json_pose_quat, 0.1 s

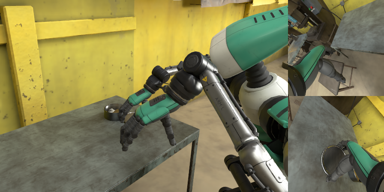R 551 -259 684, 4 -3 -100, 95 32 3, 96, tips 14 -19 119, 22 113 119, 4 115 120, -13 112 119, -28 107 100. L 523 180 847, 0 0 -100, -100 0 0, 96, tips 15 12 123, 21 -106 124, 4 -106 125, -13 -107 122, -28 -104 102. Camera 563 713 1185, -4 -93 -37, -100 3 2
{"right": {"position": [0.551, -0.259, 0.684], "rotation": [0.027, 0.584, 0.811, -0.002], "gripper": 0.096, "thumb": [0.014, -0.019, 0.119], "index": [0.022, 0.113, 0.119], "middle": [0.004, 0.115, 0.120], "ring": [-0.013, 0.112, 0.119], "little": [-0.028, 0.107, 0.100]}, "left": {"position": [0.523, 0.180, 0.847], "rotation": [0.000, -0.708, 0.707, 0.001], "gripper": 0.096, "thumb": [0.015, 0.012, 0.123], "index": [0.021, -0.106, 0.124], "middle": [0.004, -0.106, 0.125], "ring": [-0.013, -0.107, 0.122], "little": [-0.028, -0.104, 0.102]}}

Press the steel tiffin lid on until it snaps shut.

{"right": {"position": [0.573, -0.298, 0.696], "rotation": [0.040, 0.641, 0.766, 0.005], "thumb": [0.014, -0.008, 0.122], "index": [0.021, 0.106, 0.122], "middle": [0.004, 0.113, 0.120], "ring": [-0.013, 0.108, 0.120]}}
